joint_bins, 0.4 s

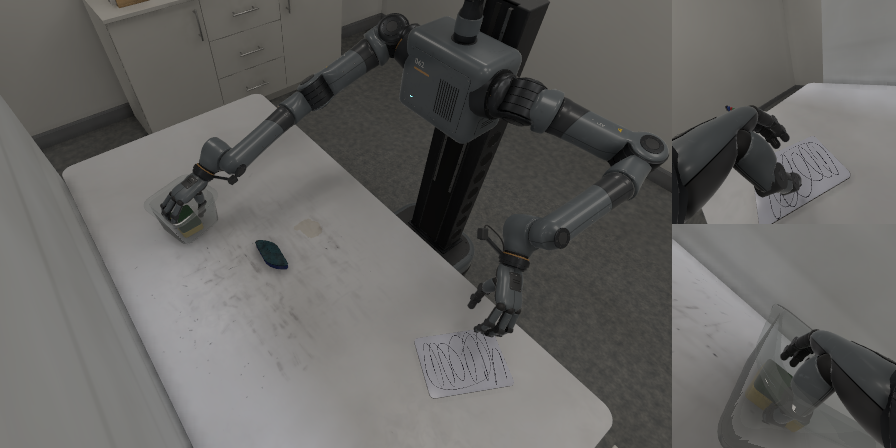R joints 57 25 -42 34 46 -24 12, 842 -256 45, 31 4 -95, 94 12 31, 74, tips 17 1 124, 28 92 125, 6 92 125, -17 92 121. L joints -49 72 37 119 -140 45 -94, 444 500 130, 45 -12 -88, -55 -82 -16, 50, tips 17 -13 123, 27 -80 125, 6 -80 125, -16 -80 121. Torso joints 592. Camera 964 628 987, -39 -49 -78, -79 61 1

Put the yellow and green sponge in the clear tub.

123 145 137 167 113 102 144 198 128 128 128 128 128 128 128 128 128 128 128 128 128 128 128 128 128 128 128 133 128 128 128 128 128 128 128 128 128 128 128 128 128
